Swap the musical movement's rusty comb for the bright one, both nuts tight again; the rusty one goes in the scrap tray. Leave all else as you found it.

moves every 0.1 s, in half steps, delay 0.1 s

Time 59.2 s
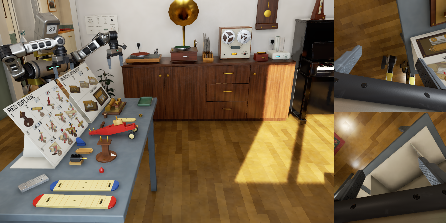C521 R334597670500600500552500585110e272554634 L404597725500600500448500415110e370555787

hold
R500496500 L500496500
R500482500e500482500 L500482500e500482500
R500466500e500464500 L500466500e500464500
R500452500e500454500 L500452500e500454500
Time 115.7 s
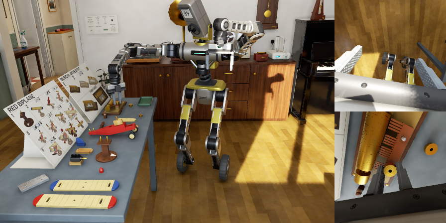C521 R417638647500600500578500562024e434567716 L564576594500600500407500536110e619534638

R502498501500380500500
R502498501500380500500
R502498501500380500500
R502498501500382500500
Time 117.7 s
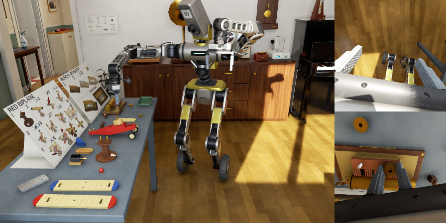C521 R417638647500600500525500403024e433570717 L564576594500600500407500536110e619535638

R503498500502388501510e501494498
R503498500502430501509
R502498501500474500500
R499500502
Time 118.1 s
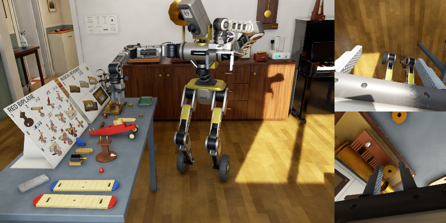C521 R417637647499600500589500454033e433570716 L564576594500600500407500536110e619534638

R500500500500508500500
R501500498500550500500
R500500500500594500500
R499500502500616500500
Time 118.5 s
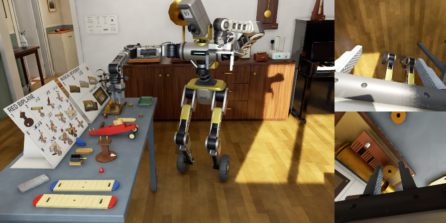C521 R417637647500600500587500450033e433570717 L564576594500600500407500536110e619534638

R500500500500620500500
R500500500498622499500
R500500500498622499500
R500500500500622500500e501494498
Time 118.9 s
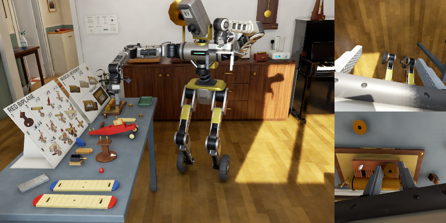C521 R417637647499600500509500400033e433570717 L564576594500600500407500536110e619534638

R500500500500622500500
R500500500500620500500
R499500502498620499500
R500500500498622499500e500494500
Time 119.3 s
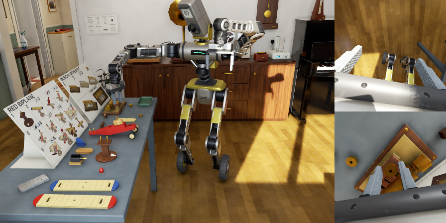C521 R417637647500600500428500431033e433570716 L564576594500600500407500536110e619534638

R500500500500622500500
R501500498500620500500
R500500500500620500500
R499500502500622500500e501492498
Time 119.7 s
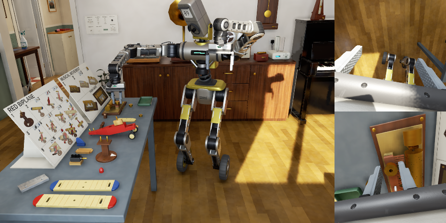C521 R417637647500600500401500513033e433569716 L564576594500600500407500536110e619534638

R500500500500622500500
R501498498500622500500
R500500500500622500500
R500500500500620500500
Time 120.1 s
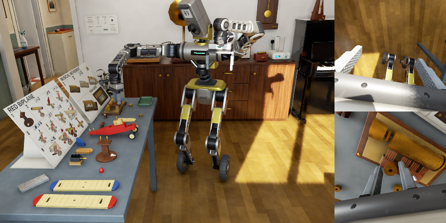C521 R417637647500600500449500586033e434568716 L564576594500600500407500536110e619534638

R500500500500620500500e503488500
R500500500500622500500
R500500500500622500500
R500500500500620500500
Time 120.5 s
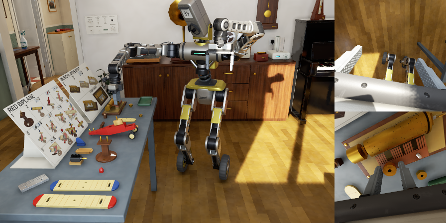C521 R417637647500600500535500594033e434566716 L564576594500600500407500536110e619534638

R500500500500612500479
R500500500500572500500
R502500501
R502500501500504500500
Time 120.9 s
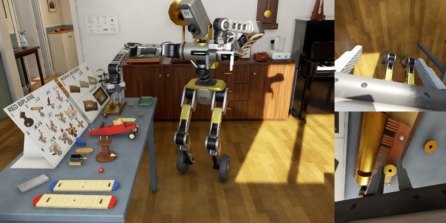C521 R417637647500600500588500548024e434566715 L564576594500600500407500536110e619534638

hold
hold
R502500501500454500500
R502500501500406500500
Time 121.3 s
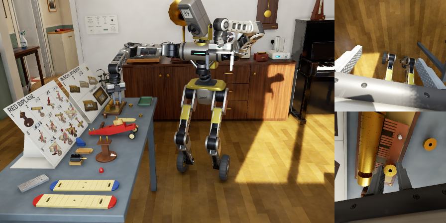C521 R417637647499600500589501546024e434566715 L564576594500600500407500536110e619534638

R502500501500388500500
R502500501500386500500
R502500501500386500500e500496500
R502500501500386500500
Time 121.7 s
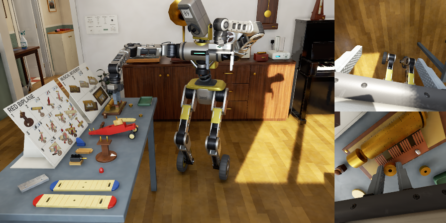C521 R417637647500600500528500596024e434567716 L564576594500600500407500536110e619534638

R502500501502386501500
R502500501502386501500
R502500501500386500500
R502500501500386500500
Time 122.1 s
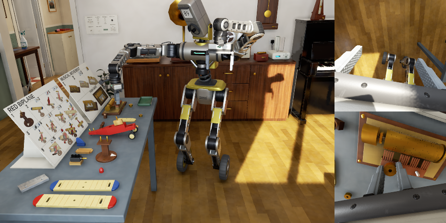C521 R417637647500600499448500586024e434567716 L564576594500600500407500536110e619534638

R502500501502386501500
R501500498502386501500
R501500498502386501500
R501500498500386500500e501496498
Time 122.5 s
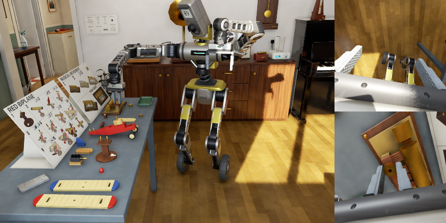C521 R417637647500600500402500520024e433569716 L564576594500600500407500536110e619534638

R503500500500386500500
R503500500500386500500
R503500500500388500500
R503500500500388500500
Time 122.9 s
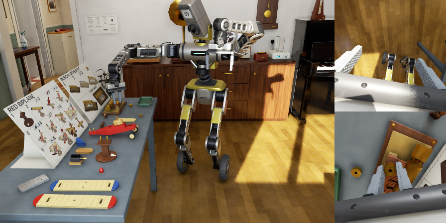C521 R417637647500600500420499440024e433569716 L564576594500600500407500536110e619534638

R503500500500388500500
R503500500500388500500
R503500500501388498500
R503500500503386500500e502496497
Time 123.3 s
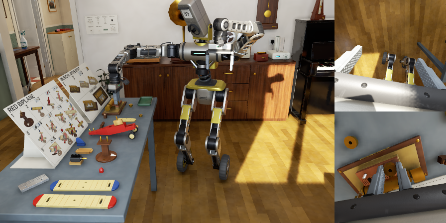C521 R417637647499600499489499401024e433570717 L564576594500600500407500536110e619534638

R503500500502386501500
R503500500500388500500
R503500500501388498500
R503500500501396498510
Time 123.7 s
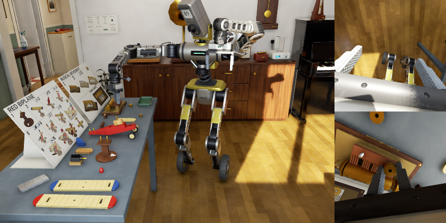C521 R417637647499600500566500425024e433570717 L564576594500600500407500536110e619534638

R503500500500434500509
R502500501500474500500
hold
R499500502500510500500
